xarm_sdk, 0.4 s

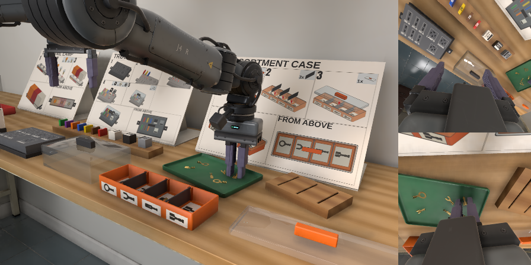R 457 -338 20, 0 0 -100, 0 -100 0, 15. L 419 100 193, 0 0 -100, 34 -94 0, 94. Base. Camera -142 -516 281, 88 40 -27, 42 -91 2
right.set_servo_cartesian([457.2, -338.1, 19.8, 180.0, 0.1, -0.2])
right.set_gripper_position(136)
left.set_servo_cartesian([419.1, 100.2, 193.4, 180.0, 0.0, 19.7])
left.set_gripper_position(850)
base.move(0.0, 0.0, 0.0)

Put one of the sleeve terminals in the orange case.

right.set_servo_cartesian([456.5, -338.5, 16.8, 179.9, 0.1, -0.2])
right.set_gripper_position(0)
left.set_servo_cartesian([419.0, 100.6, 193.6, 180.0, -0.1, 19.7])
